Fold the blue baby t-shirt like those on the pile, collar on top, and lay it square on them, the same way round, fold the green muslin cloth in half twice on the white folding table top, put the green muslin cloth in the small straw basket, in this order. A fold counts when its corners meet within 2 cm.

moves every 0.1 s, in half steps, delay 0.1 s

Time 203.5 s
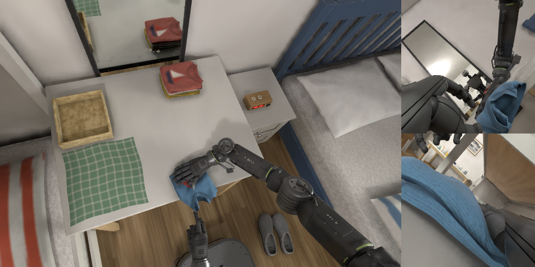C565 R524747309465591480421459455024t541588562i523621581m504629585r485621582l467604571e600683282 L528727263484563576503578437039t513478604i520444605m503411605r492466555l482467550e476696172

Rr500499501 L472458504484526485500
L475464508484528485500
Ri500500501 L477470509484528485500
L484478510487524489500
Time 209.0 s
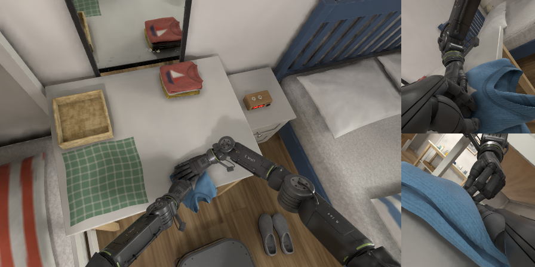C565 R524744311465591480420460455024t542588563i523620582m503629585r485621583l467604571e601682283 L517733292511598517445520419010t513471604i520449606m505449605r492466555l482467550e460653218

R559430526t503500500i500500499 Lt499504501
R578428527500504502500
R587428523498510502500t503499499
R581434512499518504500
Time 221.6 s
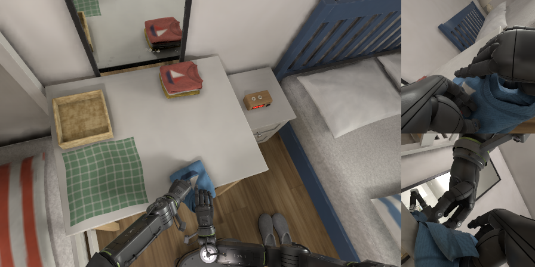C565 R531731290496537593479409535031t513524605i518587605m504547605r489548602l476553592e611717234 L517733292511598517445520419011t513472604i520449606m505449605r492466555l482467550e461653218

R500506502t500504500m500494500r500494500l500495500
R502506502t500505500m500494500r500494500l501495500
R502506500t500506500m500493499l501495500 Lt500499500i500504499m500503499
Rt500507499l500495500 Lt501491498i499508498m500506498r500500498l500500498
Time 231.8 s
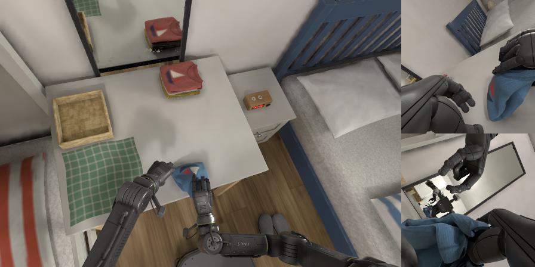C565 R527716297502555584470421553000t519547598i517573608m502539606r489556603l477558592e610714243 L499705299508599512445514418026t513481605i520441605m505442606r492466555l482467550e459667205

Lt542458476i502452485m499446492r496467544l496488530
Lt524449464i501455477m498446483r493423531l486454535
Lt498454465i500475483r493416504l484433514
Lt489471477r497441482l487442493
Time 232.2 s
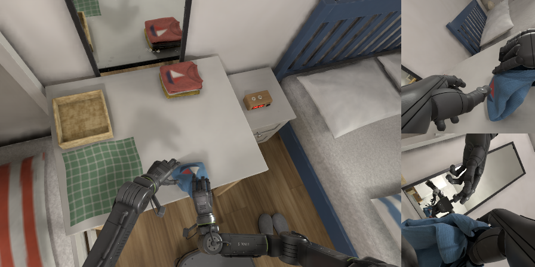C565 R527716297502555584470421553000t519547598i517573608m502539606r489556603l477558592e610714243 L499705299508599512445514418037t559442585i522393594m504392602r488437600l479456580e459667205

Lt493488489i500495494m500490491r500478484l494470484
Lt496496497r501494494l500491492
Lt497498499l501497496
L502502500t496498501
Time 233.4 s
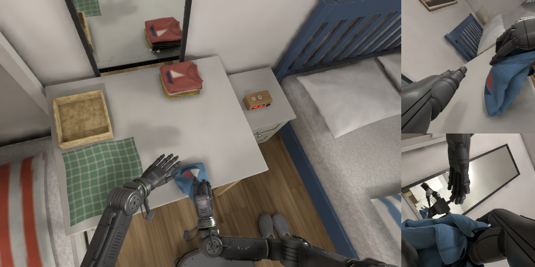C565 R528719295501552586472418550000t519547598i517573608m502539606r489556603l477558592e611716240 L496712298515597517438523425025t547413563i522380581m504371586r485378582l467397572e460672202

R512524479514500507500e505504485 L513546511511528487500l500500499
R512524479514500507500 L526542517511528487500
R510522481514500507500 L540538522510528490500
R511524483512500508500 L548536524508526490500
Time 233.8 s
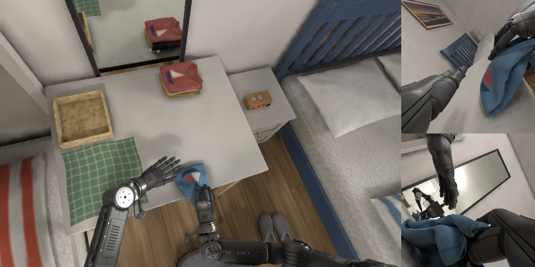C565 R530723291499544590475413542000t519547598i517573608m502539606r489556603l477558592e613716237 L497722300528594522428535440025t547413563i522380581m504371586r485378582l467397572e465679206

R509522486512500508500 L555534525506522492500
R508522490e495502489 L556532522505516495500l500500501
R505522495505500503500e493500489 L557532518
R502524500e491500490 L554532512
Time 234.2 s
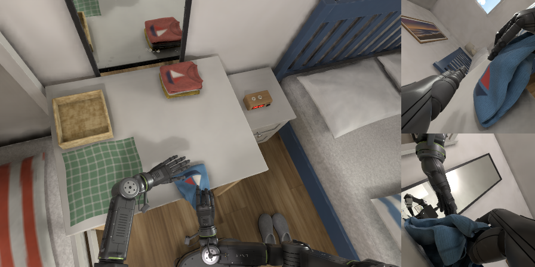C565 R531727289497537593479409536000t519547598i517573608m502539606r489556603l477558592e613717236 L505728305536591521423542452025t547413563i522380581m504371586r485378582l467397571e472685214

R501522504 L551530507
R499518506 L544524502
R499512506 L534516498l500500499
R499508504t496504498 L524510499
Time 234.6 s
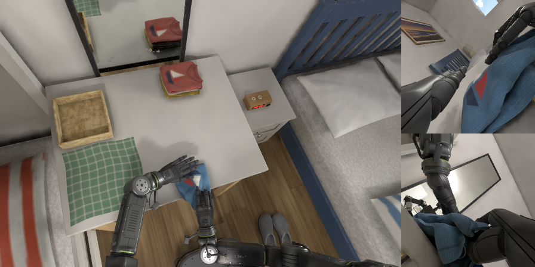C565 R531731289497537593479409535000t519547598i517573608m502539606r489556603l477558592e611717235 L514733307536591521422542453025t547413563i522380581m504371586r485378582l467397572e476688217

hold
hold
hold
hold
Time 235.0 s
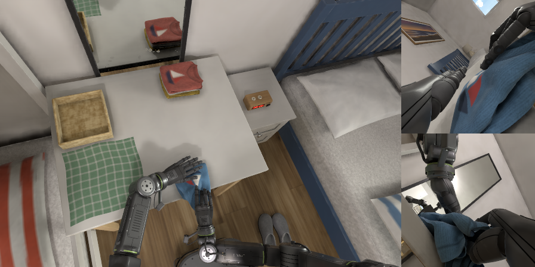C565 R531732290497537593479409536000t519547598i517573608m502539606r489556603l477558592e610716235 L516735307536591522422542453025t547413563i522380581m504371586r485378582l467397571e477689217

Ll500500501
L503502497
L503508497
L505514495
L505520493
L504528491l500500499
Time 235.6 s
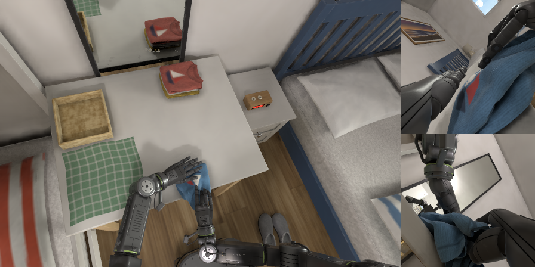C565 R531732290497537593479409536000t519547598i517573608m502539606r489556603l477558592e610716235 L517736306536591522422542453025t547413563i522380581m504371586r485378582l467397572e478690217

L504532491
L505532493
L505528493
L505524493
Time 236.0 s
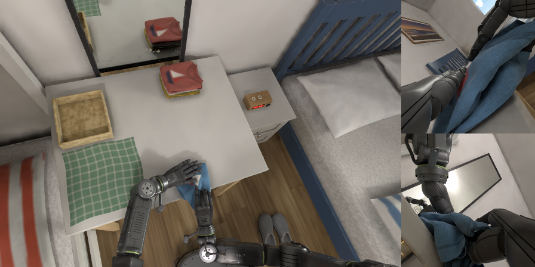C565 R531732290497537593479409536000t519547598i517573608m502539606r489556603l477558592e610716235 L517741305536591522422542453025t547413563i522380581m504371586r485378582l467397571e479692216

L505516493l500500501
L503510495t500500499
hold
hold
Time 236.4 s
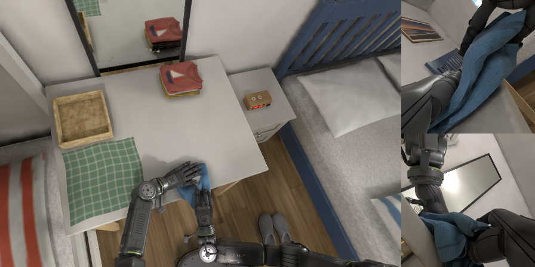C565 R531732290497537593479409536000t519547598i517573608m502539606r489556603l477558592e610716235 L517744304536591522423542453025t546413562i522380581m504371586r485378582l467397572e481693216

Li500500501
Lt501500501l500500499
Lt500500501
Lt501500501
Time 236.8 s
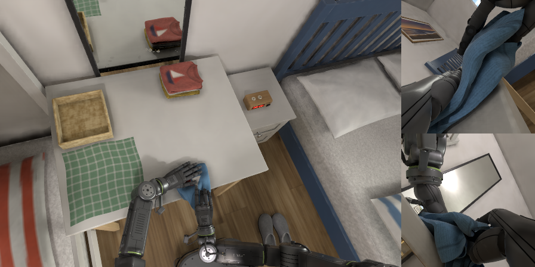C565 R531732290497537593479409536000t519547598i517573608m502539606r489556603l477558592e610716235 L517745304536591522423542453025t546412562i522379581m504371585r485378582l467397572e481693216

Rt496499500m502498498r500503500l500503501 Lt501501501
R502496500502500502500t494480506i500503499m500515502r500512501l500511501
Rt494459507i501505498m499533502r500518500l499518500 Lt502501501
R502496500t493455506i501506498m500538500r501515500l500518498
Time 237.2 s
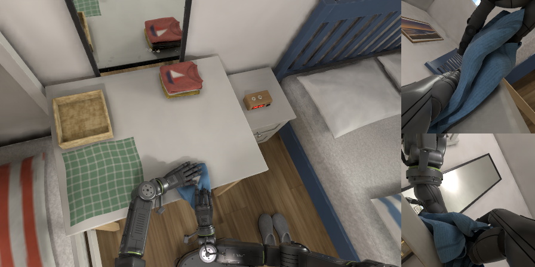C565 R531732290497537593479409536000t519545599i517573608m503542606r489560603l476562593e610716235 L517745304536591521423542453024t546412562i522380582m504371585r485378582l467397571e481693216

R504496499t495460499m502529497r501513499l501511497
Rt497466496i500502499m502512497l501505498 Lt502501500
R502498502 Lt500501500
R502496500t500499500 Lt501500500
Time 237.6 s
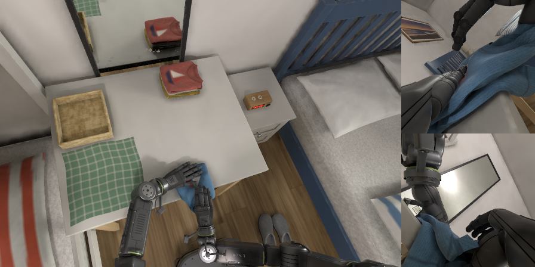C565 R531732290496536593480408535069t512497604i518579606m503579605r490578603l477579590e611716235 L517745304536591522423542453026t548413563i522380582m504371585r485378582l467397571e481693216

R502494500t501508502 Lt499500500
Rt501510502 Lt499499500
R502496500t501506501 Lt498499500
R502496500
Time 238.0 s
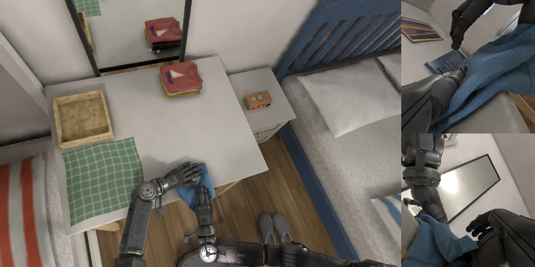C565 R531731290497536593480408535069t512498604i518578605m504579605r490579602l477580590e611716235 L517745304536591522422542453025t548413562i522380582m504371585r485378582l467397571e481693216

Lt498499500
R502494498
hold
Lt500500501
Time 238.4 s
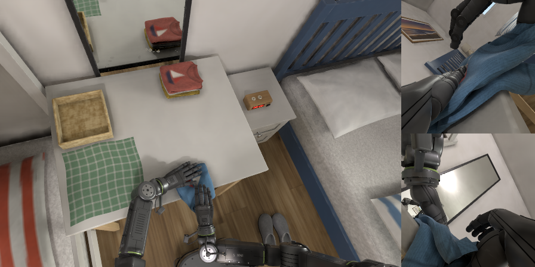C565 R531731290497536593480408535066t513500604i518579605m504579605r490579602l477580590e611716235 L517745304536591522422542453025t547412562i522380582m504371585r485378582l467397571e481693216

R504496499
L502498500t499500501
Lt497499500
R502500500 Lt500501500
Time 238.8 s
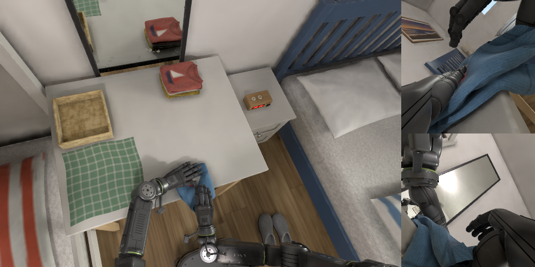C565 R531730290496536593480408535066t513500604i518579605m504579605r490579602l477580590e611716235 L517745304536591522422542453025t547413563i522380582m504371585r485378582l467397571e481693216

Lt501500500
hold
hold
hold
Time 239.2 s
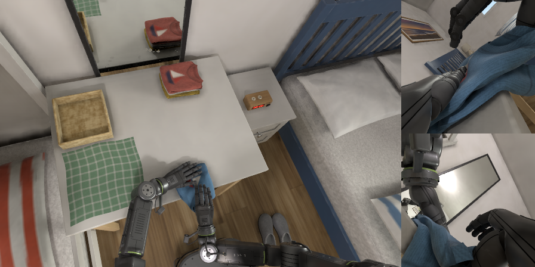C565 R531730290497536593480408535066t513500604i518579605m504579605r490579602l477580590e611716235 L517745304536591522422542453025t547413563i522380582m504371585r485378582l467397571e481693216

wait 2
L504502499
L504504499502502500500t499500500
L504506499
hold
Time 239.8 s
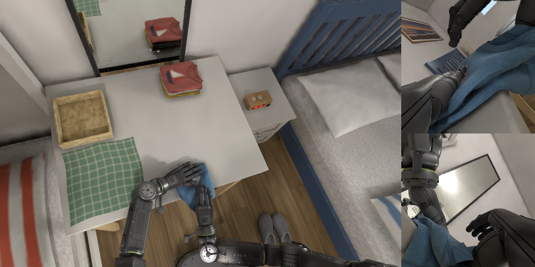C565 R531730290497536593480408535066t513500604i518579605m504579605r490579602l477580590e611716235 L517745304537591522422543453025t546413563i522380582m504371585r485378582l467397571e481694216

L502504498
L502504498
Lt501500500
L502502500
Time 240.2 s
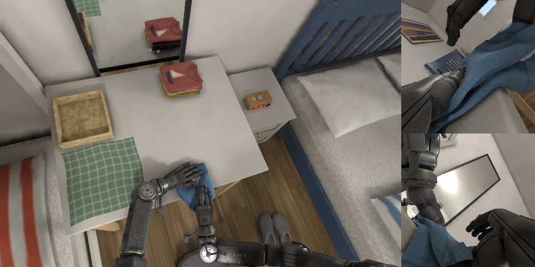C565 R531730290497536593480408535066t513500604i518579605m504579605r490579602l477580590e611716235 L517746304537590522422543454025t546413562i522379581m504371585r485378582l467397571e482694216

hold
L502502500
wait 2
Li500501500
Lt500501501m500501501
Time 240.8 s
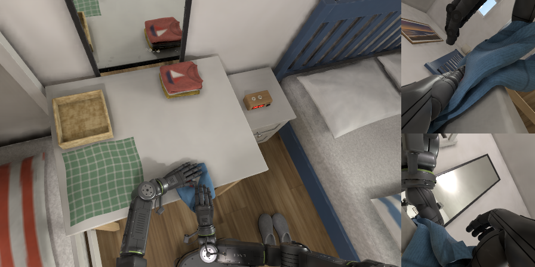C565 R531730290497536593480408535066t513500604i518579605m504579605r490579602l477580590e611716235 L517746304537590522422543454025t547412562i522379581m504371585r485378582l467397571e482694216

hold
hold
hold
R502504500t500499500i500501500r500501500l500501500 L502502500i500501501
R504510499t500494500i500507500m500506500r500507500l500505498 Li500501502
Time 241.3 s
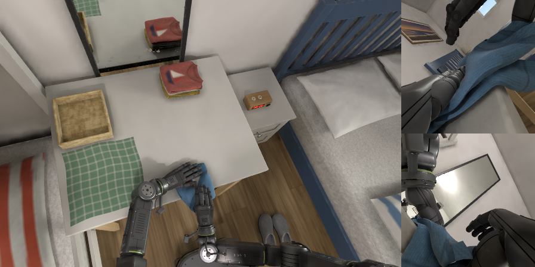C565 R531730290497536593480408535066t513500604i518579605m504579605r490579602l477580590e611716235 L517746304537590522422543454025t546413562i522380581m504371586r485378582l467397571e482694216

R503520497t500490499i500510499m500511500r500510500l500508496
R506526492i500508499r500509500e493500485 L502502498t501501501
R509530484498502500500e494502475
R514530472e500504465
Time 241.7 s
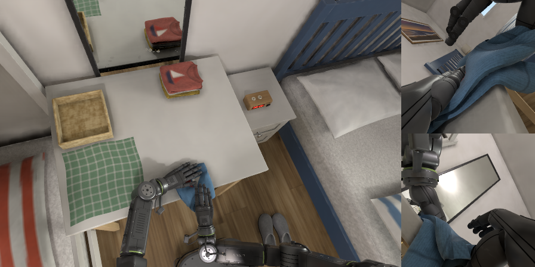C565 R531733290497536593480408535081t513491604i518588605m503588605r490588603l477587587e610716235 L517746304537590522422543454025t546413562i522379581m504371585r485378582l467397571e482694216

R518524463e508506461 L502502500
R521518456500500500500e515508460
R522510454500498500500e525508464 L502502500
R527506455498494500500e536508467
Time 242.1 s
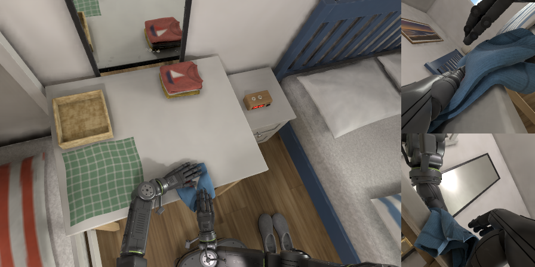C565 R534738284497537593480409536081t513490603i518589604m503590605r490590603l476588586e611717228 L517747304537590522422543454025t546413562i522379581m504371585r485378582l467397571e482694216

R531500456494488501500e554508465
R536498459490482502500e567508462 Lt500501500
R535496465490480502500e571506470 L504504499t499500500
R531496473490480502500 Lt498500501
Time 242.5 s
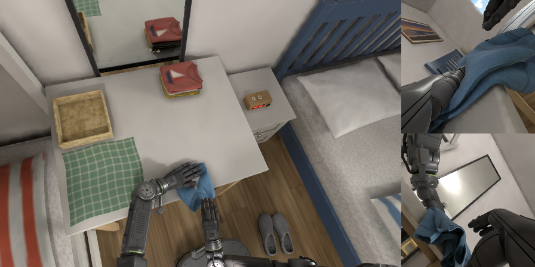C565 R538738277492540591478410537081t513490603i518589604m503590605r490590603l476588586e619719222 L517747304537590522422543454025t546413562i523379581m504371585r485378582l467397571e482694216

R524494478492484502500 L502502500t497500501m499501502
R519496483494486501500 Lt497500501
L502502500
Li500502502m500502502
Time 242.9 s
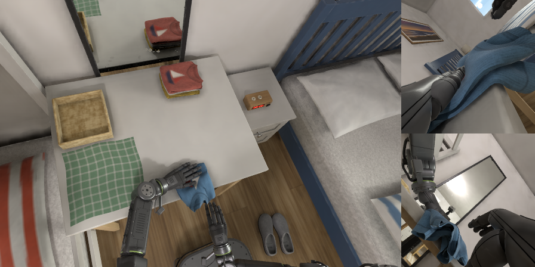C565 R542738273482545588475412540081t513490603i518589604m503590605r490590603l476588586e629719220 L517747304537590522422543454025t544413562i522379581m503370585r485378582l467397571e482694216

hold
R502498500 Li501502502m500501501
L502504500
hold
hold
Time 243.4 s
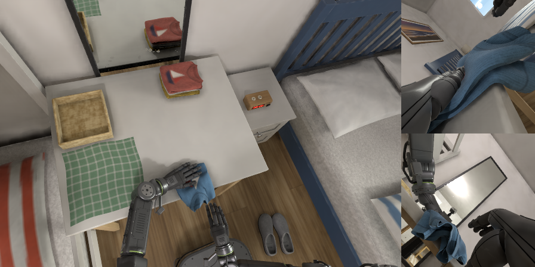C565 R543737272480545587474412539081t513490603i518589604m503590605r490590603l476588586e631719220 L517747304537590522422543454025t544413562i523379581m503371585r485378582l467397571e482694217

R498500502500500502500
R495500503501498504500 Li500502503m500502502
R487498507501496506500
R484496510501494506500
R479496515502492508500 L502504500
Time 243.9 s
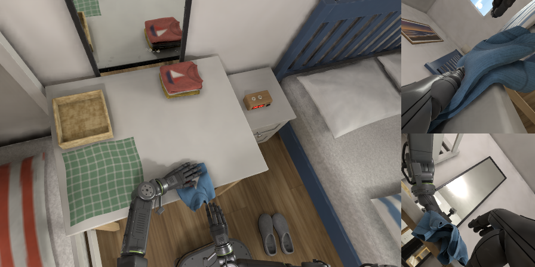C565 R541738273479544587476411539081t513490603i518589604m503590605r490590603l476588586e630719221 L517747304537590522422543454025t544413562i523379581m503371585r485378582l467397571e483694217

R475494518502490510500
R472494521504490509500
R473494525504490507500 Lm501502502
R475494526501494506500
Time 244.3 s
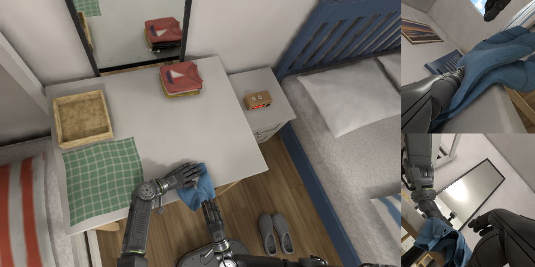C565 R537737276473542587478410536081t513490603i518589604m503590605r490590603l476588586e628719224 L517747304537590522422543454025t544413562i523379581m503371585r485378582l467397571e483694217

R478492530501496504500
R482492531 Lm500502502
R485492534500498502500
R487494534
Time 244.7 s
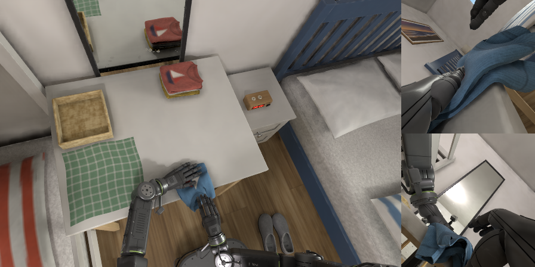C565 R533736280469540586479409535081t513490603i518589604m503590605r490590603l476588586e624719228 L517747304537590522422543454025t544413562i523379581m504371585r485378582l467397571e483694217

R486492536
R485492534
R487492534 Li500503502
R499490531
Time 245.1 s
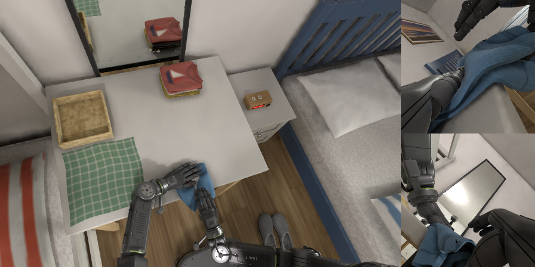C565 R530735286468540586480408535081t513490603i518589604m503590605r490590603l476588586e621718232 L517747304537590522422543454025t544413562i523379581m504371585r485378582l467397571e483694217

R510490526
R521492522
R529492518
R535492517 Li499503503
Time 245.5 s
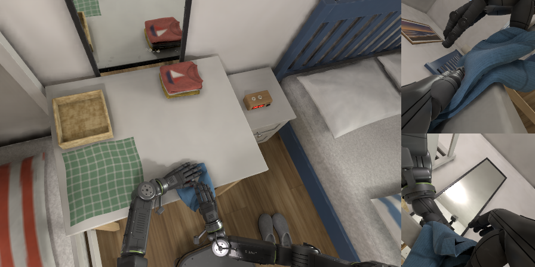C565 R530733291468540586480409535081t513490603i518589604m503590605r490590603l476588586e622718234 L517747304537590522422543454024t544413562i523380581m504371585r485378582l467397571e483694217

R534488515
R534482513 Li500503504
R531478511 Li500502503
R531476511 Li500502504
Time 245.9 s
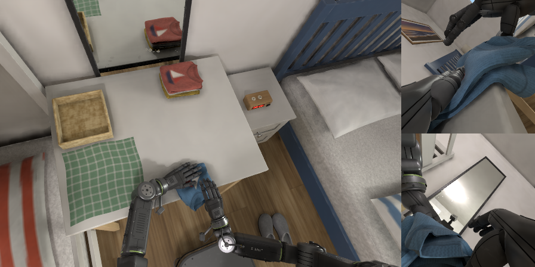C565 R536732294468540586480409535081t513490603i518589604m503590605r490590603l476588586e627718235 L517747304537590522422543454024t544413562i522380581m504371585r485378582l467397571e483694217

R529476510 Li500502503
R527478510
R523480509 Lm500502503
R518484506 Li500503503
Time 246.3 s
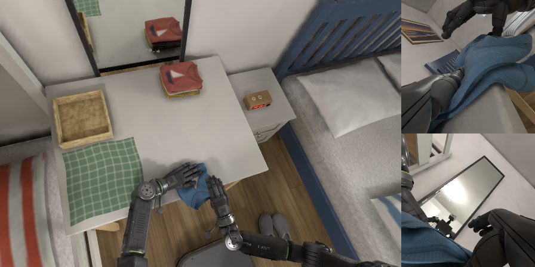C565 R540728296468540586480409535081t513490603i518589604m503590605r490590603l476588586e633718236 L517747304537590522423544454024t544413562i522380582m504371585r485378582l467397571e483694217

R513488503 Li500503502
R509492502
L502504498t499500501i500503502
Li500502501m499501501
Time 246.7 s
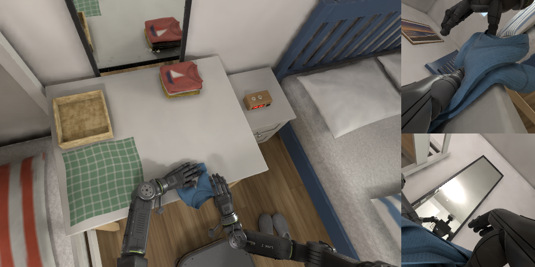C565 R543725297468540586480409535081t513490603i518589604m503590605r490590603l476588586e635718236 L517747304538590522423544454024t544413562i522381583m504372586r485378582l467397571e483694217

R502500500 Li500502501
L502504500t499500501i500502500
Li500502499m500501501
L502502500i501500496
